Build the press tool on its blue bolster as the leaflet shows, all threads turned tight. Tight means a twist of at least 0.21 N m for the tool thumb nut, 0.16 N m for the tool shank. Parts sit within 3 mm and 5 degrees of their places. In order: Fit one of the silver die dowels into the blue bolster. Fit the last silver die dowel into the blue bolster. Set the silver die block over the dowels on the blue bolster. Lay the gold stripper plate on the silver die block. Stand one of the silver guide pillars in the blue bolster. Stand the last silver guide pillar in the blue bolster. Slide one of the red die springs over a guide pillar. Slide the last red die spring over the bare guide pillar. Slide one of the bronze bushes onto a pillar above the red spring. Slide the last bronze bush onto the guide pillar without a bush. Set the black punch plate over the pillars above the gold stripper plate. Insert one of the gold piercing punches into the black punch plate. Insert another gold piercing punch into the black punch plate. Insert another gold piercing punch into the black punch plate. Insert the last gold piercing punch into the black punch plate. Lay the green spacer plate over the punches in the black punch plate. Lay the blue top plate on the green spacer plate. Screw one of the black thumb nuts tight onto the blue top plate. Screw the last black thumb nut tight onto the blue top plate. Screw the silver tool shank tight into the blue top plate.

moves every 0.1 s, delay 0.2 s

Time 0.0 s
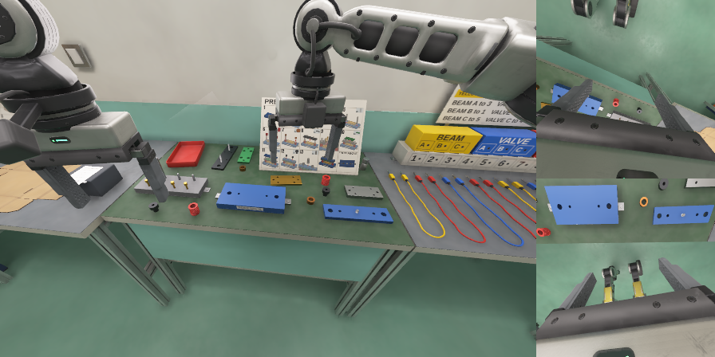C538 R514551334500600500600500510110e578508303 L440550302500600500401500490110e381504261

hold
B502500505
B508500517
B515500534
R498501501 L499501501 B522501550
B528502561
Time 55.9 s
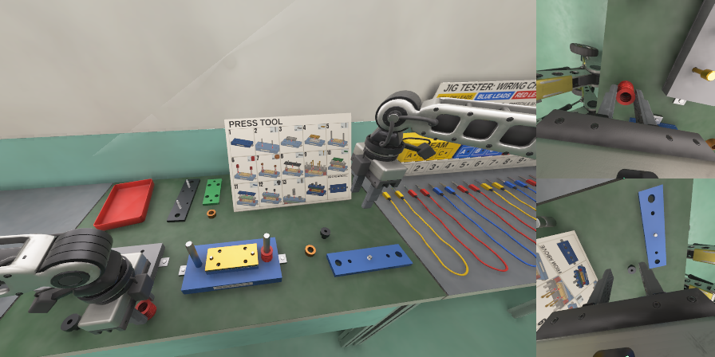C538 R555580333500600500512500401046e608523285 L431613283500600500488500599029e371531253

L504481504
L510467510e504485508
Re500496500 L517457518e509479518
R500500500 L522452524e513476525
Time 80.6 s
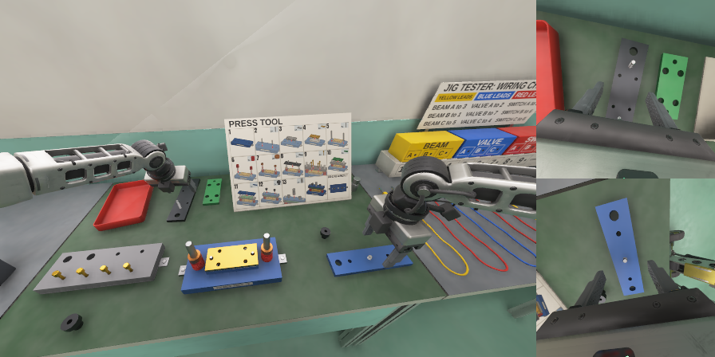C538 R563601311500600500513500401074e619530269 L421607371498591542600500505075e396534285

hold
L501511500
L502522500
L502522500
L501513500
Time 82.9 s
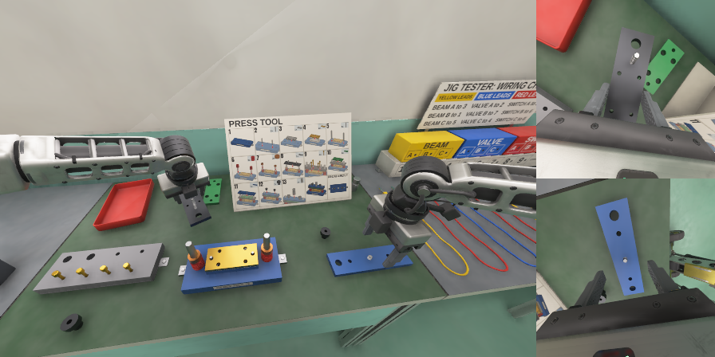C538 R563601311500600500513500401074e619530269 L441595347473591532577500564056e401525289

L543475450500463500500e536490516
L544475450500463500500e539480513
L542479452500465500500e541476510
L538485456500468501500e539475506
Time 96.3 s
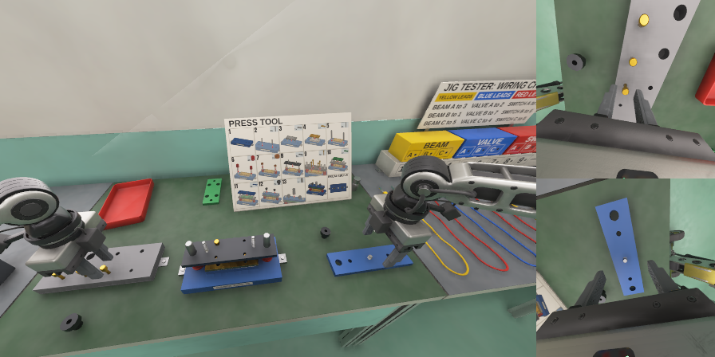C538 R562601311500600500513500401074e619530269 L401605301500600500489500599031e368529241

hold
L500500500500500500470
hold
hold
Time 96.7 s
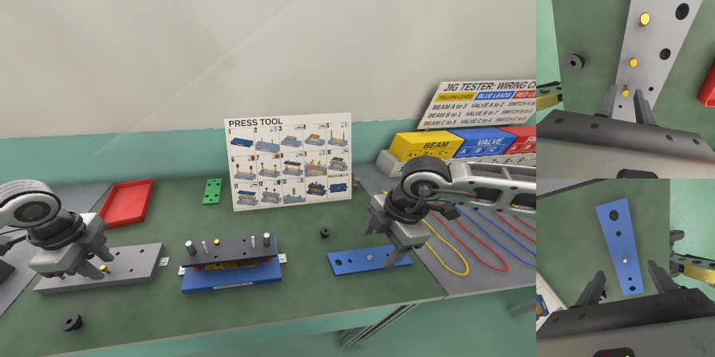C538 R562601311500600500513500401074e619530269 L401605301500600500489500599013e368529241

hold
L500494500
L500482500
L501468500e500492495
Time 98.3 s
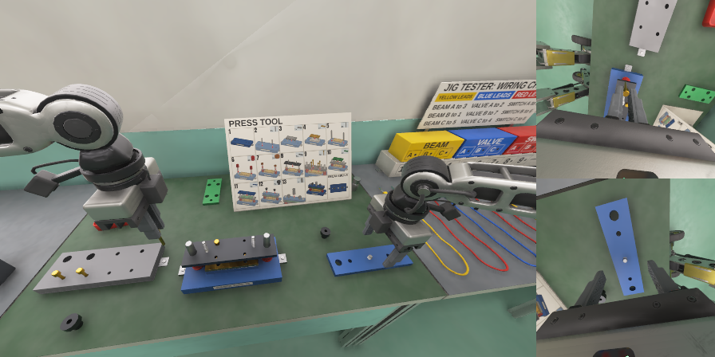C538 R562601311500600500513500401074e619530269 L450572303499600500488500599011e386510272

L536526502e529507527
L520529501
L508522501
L502512501
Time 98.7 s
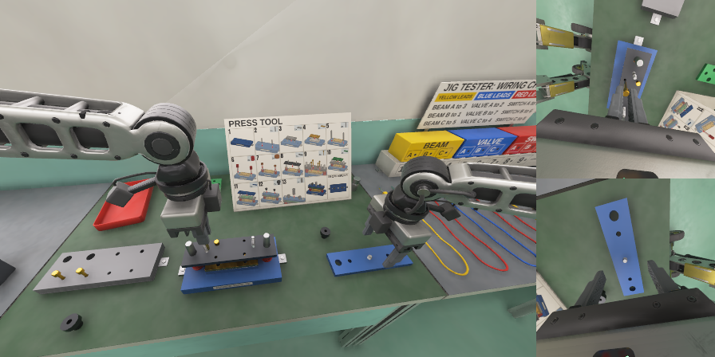C538 R562601311500600500513500401074e619530269 L467581303500600500488500599011e399511284

hold
hold
hold
hold
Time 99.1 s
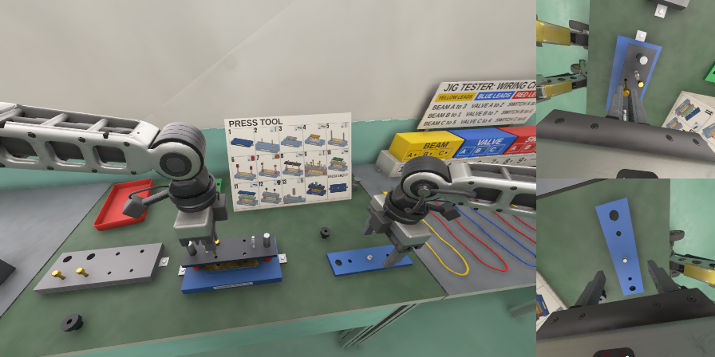C538 R562601311500600500513500401074e619530269 L467583303500600500488500599011e399513285

hold
L499505500
L499510500
L500512500
L500513500
L500518500
L500523500
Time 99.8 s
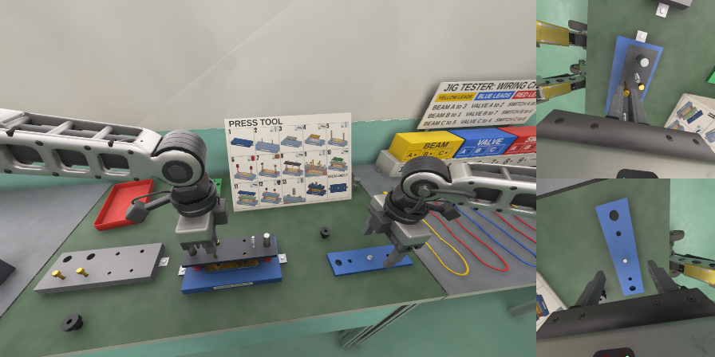C538 R563601311500600500513500401074e619530269 L467587303500600500488500599011e399515286

L500519500
L500512500
L500505500
hold
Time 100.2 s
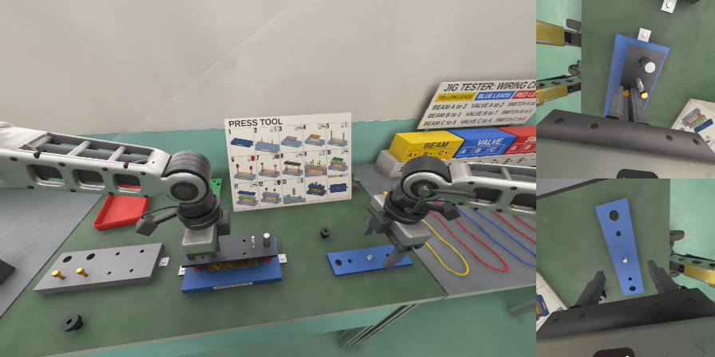C538 R563601311500600500513500401074e619530269 L467595303500600500488500599011e400520287

hold
L500501500500500500520
hold
hold
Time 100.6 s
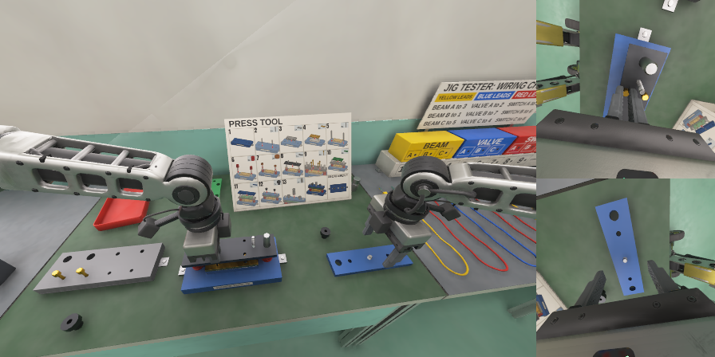C538 R562601311500600500513500401074e619530269 L467596303500600500488500599028e400520287

hold
L500492500
L500478500e498485496
L497467500
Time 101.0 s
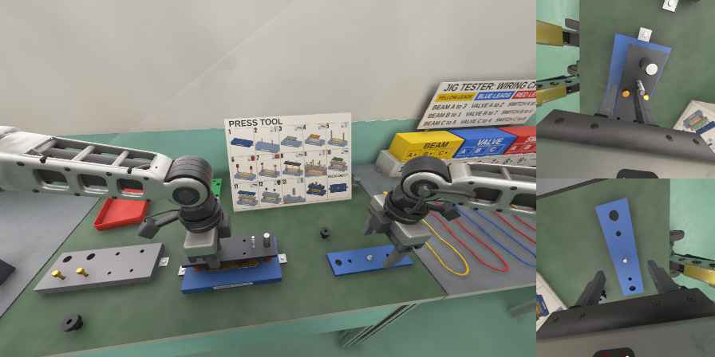C538 R563601311500600500513500401074e619530269 L467594303500600500488500599031e400519287

L491463500
L477472499
L460490498
L446504497e459507462
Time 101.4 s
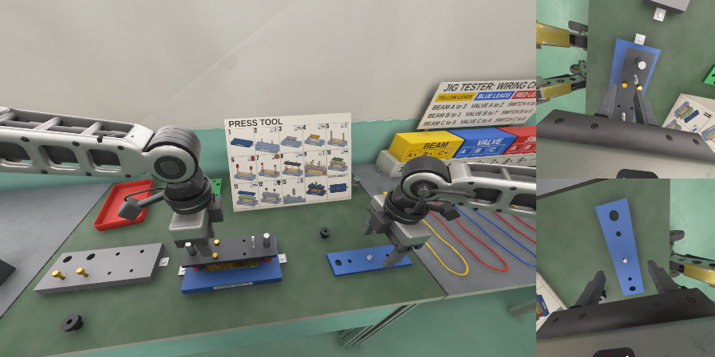C538 R562601311500600500513500401074e619530269 L462582303500600500488500599031e395513282

L439511496e458512455
L437512496e463514452
L437513496
L437512497
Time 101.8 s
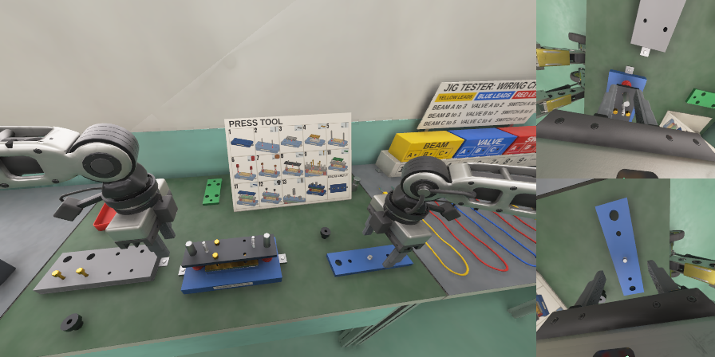C538 R563601311500600500513500401074e619530269 L438585302500600500488500599031e378517264

L436513497
L436513497
L437513497
L442515497
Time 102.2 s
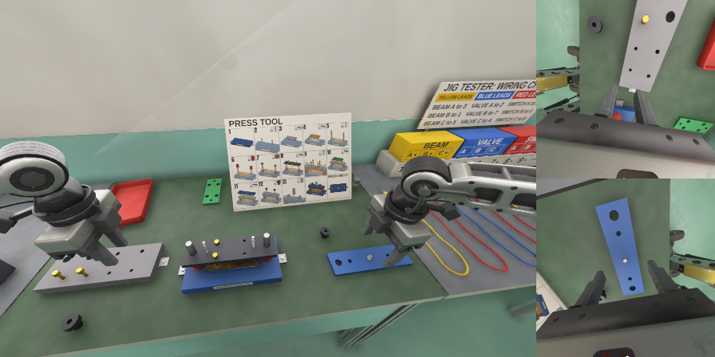C538 R563601311500600500513500401074e619530269 L411590301501600500488500599031e368525243

L451518497
L465517498
L482514499
L493509500
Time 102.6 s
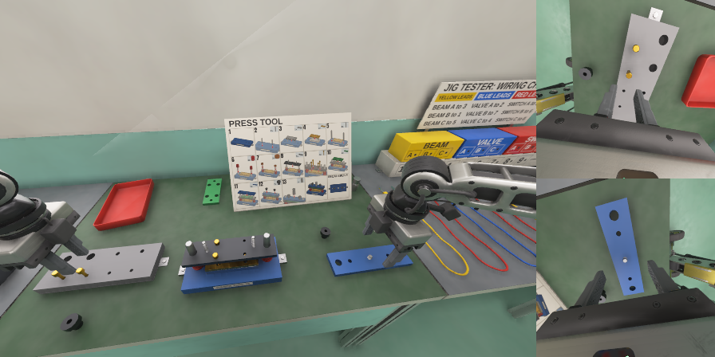C538 R563601311500600500513500401074e619530269 L390597299501600500488500599031e367529232

hold
hold
hold
hold
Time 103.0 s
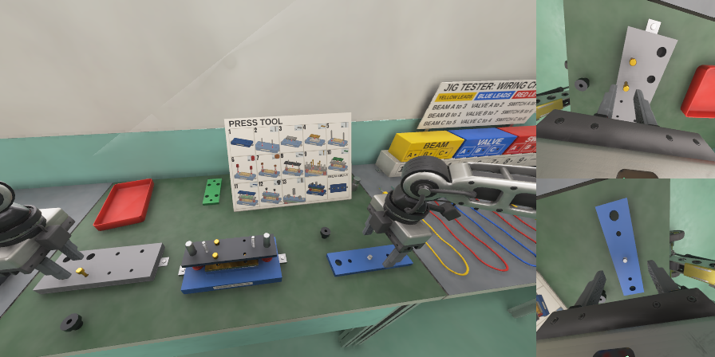C538 R562601311500600500513500401074e619530269 L388599299500600500488500599031e366529232

hold
L502509501
L503517502
L502516501
L501510500
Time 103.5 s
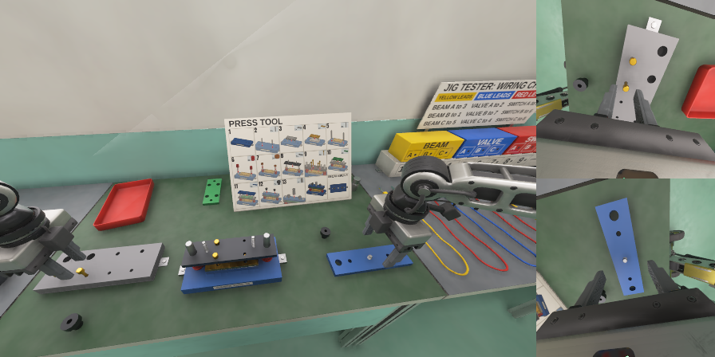C538 R562601311500600500513500401074e619530269 L389603300500600500488500599031e367530234

L500504500
hold
hold
L500500500500500500470
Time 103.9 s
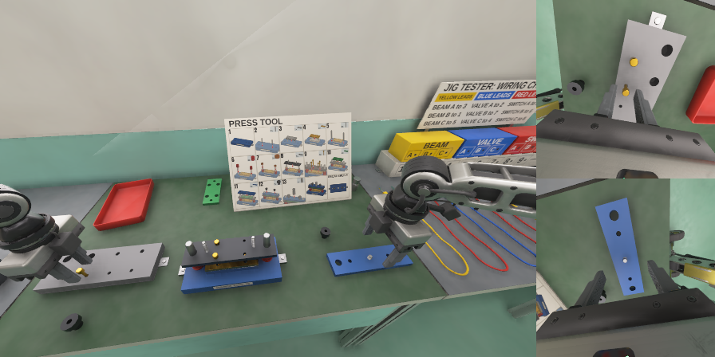C538 R562601311500600500513500401074e619530269 L389605300500600500488500599031e367530234

hold
hold
hold
L500498500
L500488500
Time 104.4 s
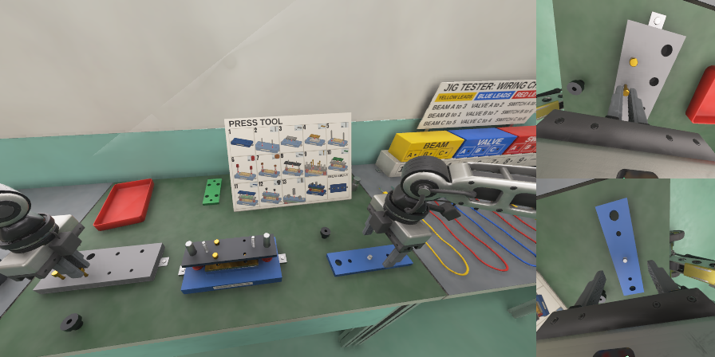C538 R562601311500600500513500401074e619530269 L389605300500600500488500599011e367530234

L500476500
L501462500
L505452501e501492496
L518449503e501487504
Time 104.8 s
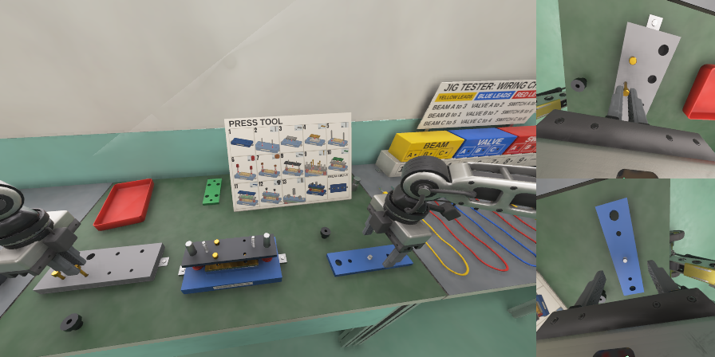C538 R562601311500600500513500401074e619530269 L389598300500600500488500599011e366529232

L533453505
L547467507
L557482509
L562491509
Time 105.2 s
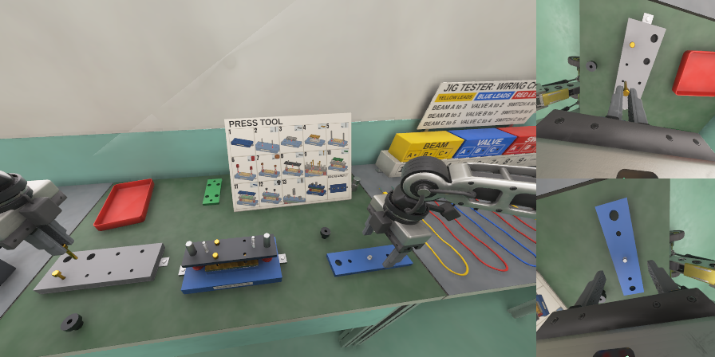C538 R563601311500600500513500401074e619530269 L399578301500600500488500599011e368523238

L564494509e518481546
L564495510e523478547
L563495510e529480548
L563496510e534483547
